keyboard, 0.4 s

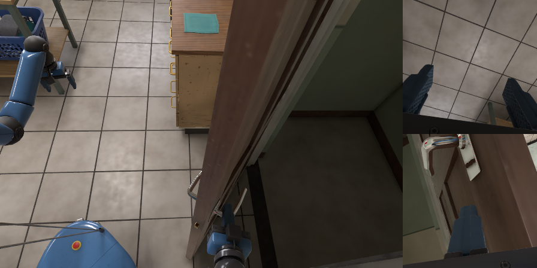R 121 693 188, 7 43 90, -98 -14 15, 0. L -546 891 766, 1 100 4, -97 2 -22, 94. Camera 1828, 6 85 52, 100 -7 0

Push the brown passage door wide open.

R> a37 r2 w22 i1 q3 L> d1
